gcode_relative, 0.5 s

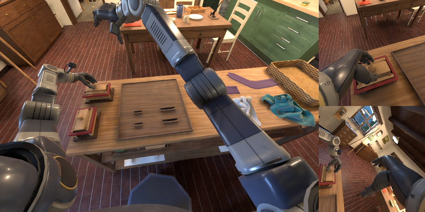R 634 281 453, 40 38 -84, 23 84 49, 96, tips 15 -12 123, 21 106 124, 4 106 125, -13 107 122, -28 104 102. L 642 508 121, 5 -50 -87, -96 -27 10, 43, tips 15 -22 125, 23 -80 125, 3 -80 125, -12 -93 122, -27 -89 109. Base. Camera 109 11 672, 59 6 -80, 11 -99 0

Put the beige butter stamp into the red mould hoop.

T2 G91 G1 X-27.5 Y-14.1 Z62.7 A0.0 B0.0 C0.0 S54.7
T2 M100 (index) -1.0 5.5 1.1
T2 M100 (middle) -0.3 5.6 1.1
T2 M100 (ring) 0.0 10.1 0.1
T2 M100 (little) -0.5 4.7 2.3
